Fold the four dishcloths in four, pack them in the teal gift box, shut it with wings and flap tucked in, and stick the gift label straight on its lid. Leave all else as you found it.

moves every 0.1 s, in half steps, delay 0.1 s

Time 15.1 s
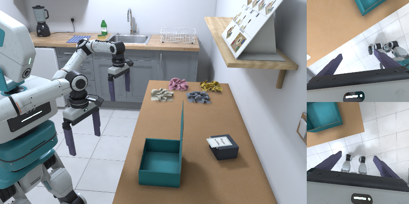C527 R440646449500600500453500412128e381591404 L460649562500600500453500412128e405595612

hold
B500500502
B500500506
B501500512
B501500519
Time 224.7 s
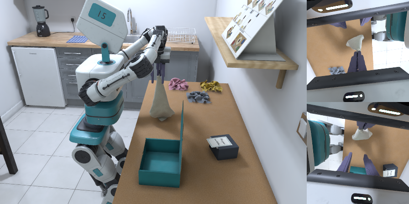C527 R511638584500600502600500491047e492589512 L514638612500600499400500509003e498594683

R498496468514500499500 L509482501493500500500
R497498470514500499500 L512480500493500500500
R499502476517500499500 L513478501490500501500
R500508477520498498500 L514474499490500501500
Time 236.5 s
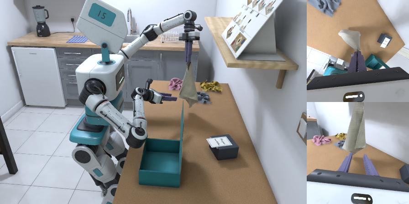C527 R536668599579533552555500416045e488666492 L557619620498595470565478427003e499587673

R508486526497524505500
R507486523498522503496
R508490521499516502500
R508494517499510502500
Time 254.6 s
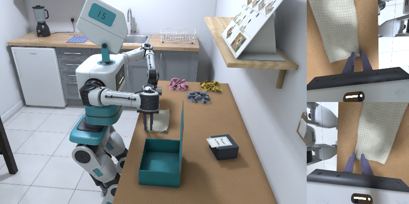C527 R497712573500600500600500492024e501625501 L502712633500600500400500508024e491626705

R494500501 L493500500
R494498501 L494498501
R494484501 L496484500
R497470501 L497470501
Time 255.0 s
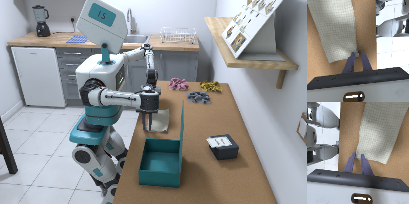C527 R496712573500600500600500492024e501625501 L501712633500600500400500508024e490626706

R498462499e497472498 L497462501e494478499
R500462500500498500507 L497462501500500500507
R510472504500492500500 L495474497500494500500
R520484505500488500514 L493486493502486501514
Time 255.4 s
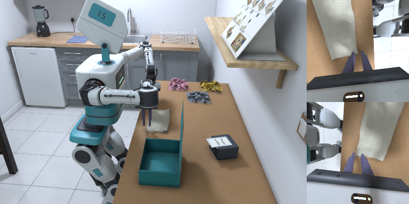C527 R496704573500600500600500493024e501620500 L500704633500600499400500507024e489622706

R529490506500482500500 L493490489502482501500
R535490508500478500506 L491488485500478500520
R539488512500474500500 L489488484500474500500
R540488515500470500507 L488488481500470500506
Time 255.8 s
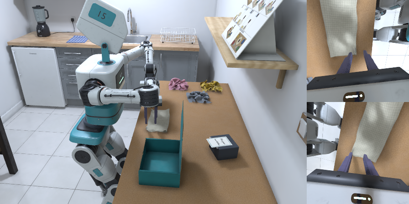C527 R502701575500600500600500507044e501619501 L498701631500600500400500492045e491620705

R542488516500468500500 L490488478500468500500
R542488519500468500507 L491486476500468500507
R541488521500466500500 L494486475500466500500
R539488521501466498500 L495488474500466500500
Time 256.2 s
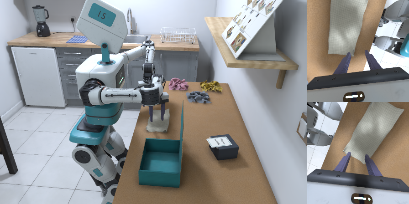C527 R511698579499600500595501531058e502620505 L496698626500600500405500468058e495618700

R534490521501466498500 L496492472500466500500e523486474
R531492522500466500500 L498492473497466501500e517486473
R530494521500468500500 L499494476499468502500e516488477
R525496520501470498500 L500496477500470500500e517492475
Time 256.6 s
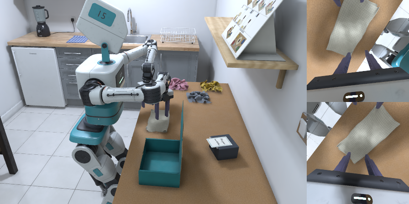C527 R519696584499600500584501555058e503620510 L495696620500600500417500445058e499615694

R521498520501470498500 L500498477500470500500e516494477
R519502519501470498500 L499502478498470499500e514496478
R518504520500470500500 L499504478498470499500
R517504522500468500500 L499506478500470500500
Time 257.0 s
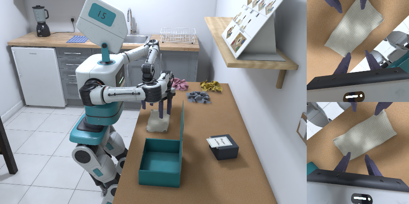C527 R524696588500600500569500573058e504621515 L495696615501600500431500427058e503614689

R515506521501468498500 L502506478500468500500
R515506521501468498500e503502523 L503506476500466500500
R512508522500468500500e501500524 L505506477499466502500
R511508521500468500500 L506508478499468502500
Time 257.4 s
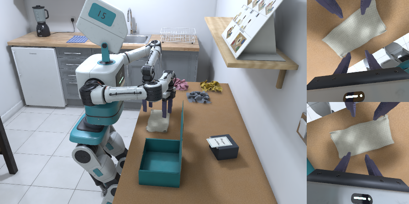C527 R527697593500600500549500587058e505623520 L496698610500600501452501412058e507614683

R509508520501468498500 L507510481500470500500
R506508518501470498500 L507508481498470499500
R504510517500472500500 L506508483498472499500
R505508515500474500500 L507508485500476500500
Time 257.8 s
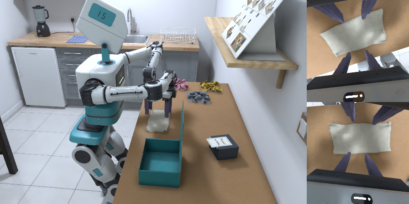C527 R528699597500600500527500596058e506624525 L497699606500600500474500404058e509615678

R504506512500478500500 L507508485500480500500
R502506508500482500500 L506506487500482500500e506498487
R502506508501488498500 L504506493500486500500e502494492
R500504507501492498500 L503504495500490500500
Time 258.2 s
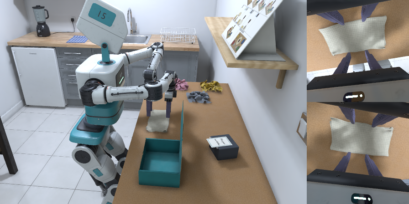C527 R529701599500600500511500599058e506626528 L498701603500600500488500401058e511615675

R498502503500494500500
hold
hold
R500510500 L500510500
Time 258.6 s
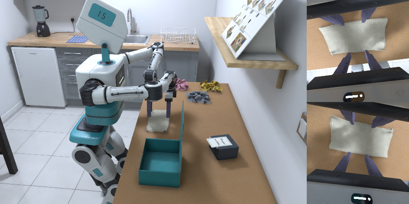C527 R529701600500600500508500600058e506626529 L499701602500600500492500400058e511615674

R498520499 L500520500
R496526500 L500526500
R496528500 L500528500
R496528500 L500528500
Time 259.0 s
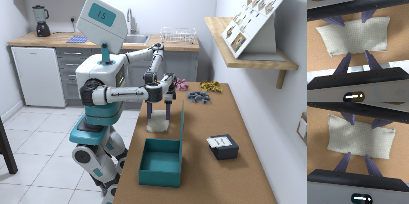C527 R528706600500600500508500600058e506628529 L499706602500600500492500400058e512617673

R497526501 L500524500
R500520500 L500520500
R500518500e501500503 L500518500
R500516500e499502502 L500516500
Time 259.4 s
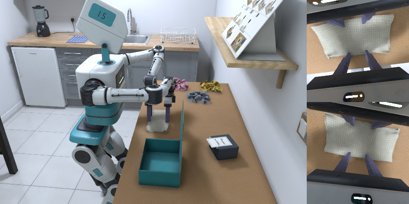C527 R528711600500600500508500600058e506631529 L499711602500600500491500400058e513620672

R500512500e499506502 L498514499e502506501
R500510500 L500510500e501502494
R500506500 L501506498
R500504500 L500504500
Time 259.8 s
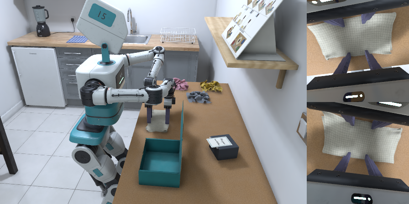C527 R528713600500600500508500600058e506632529 L499713602500600500491500400058e513622672

hold
hold
R500502500500500500497 L500504500500500500497
hold
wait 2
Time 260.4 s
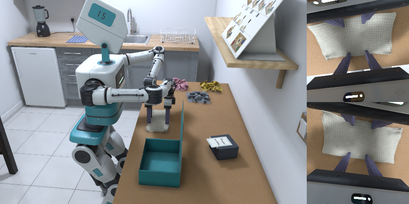C527 R528714600500600500508500600056e506632529 L499713602500600500492500400055e513622672

R500502500500500500496 L502504501500500500496
hold
R498502499500500500497 L499504502500500500497
hold
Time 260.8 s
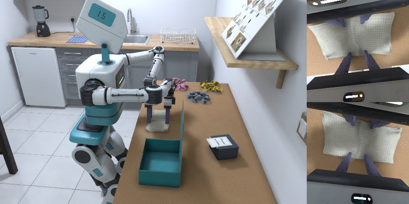C527 R528714600500600500508500600052e506632529 L499714602500600500491500400051e513622672

hold
R501502498499500502497 L501504503502500501496
R501502498499500502497
R500502500500500500497
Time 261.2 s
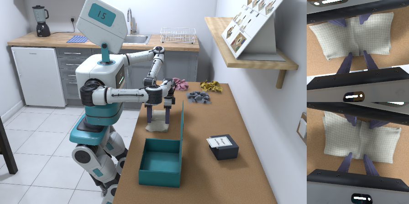C527 R528714600500600500508500600046e506632529 L499714602500600500491500400045e513622672

hold
hold
R501502498500500500497 L500504500500498500496
hold
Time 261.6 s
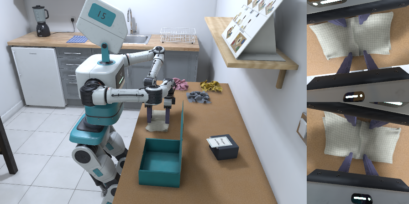C527 R528714600500600500508500600043e506632529 L499713602500600500491500400045e513622672

R500504500
R500504500500500500497 L501504503500500500497
hold
hold
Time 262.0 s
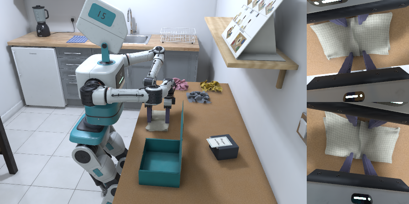C527 R528714600500600500508500600038e506632529 L499713602501600500492500400039e513622672

R501504498500500500497 L499504502502500501496
hold
hold
R500504500500500500497 L499504502499500502497
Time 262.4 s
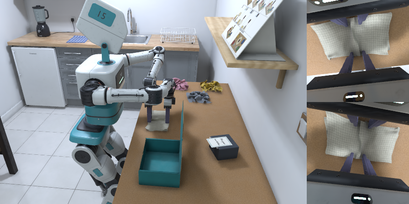C527 R528714600500600500508499600035e506632529 L499713602501600500492500400035e513622671

hold
hold
hold
hold
R500504500499500502496 L502506501500500500496
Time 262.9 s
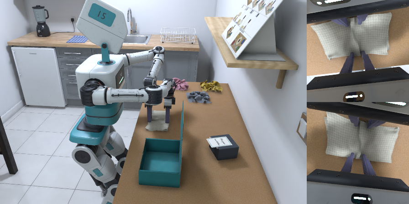C527 R528714600500600500508499600033e506632529 L499713602500600500492500400033e513622672

hold
hold
hold
R501504498500500500496 L499504502502500501496
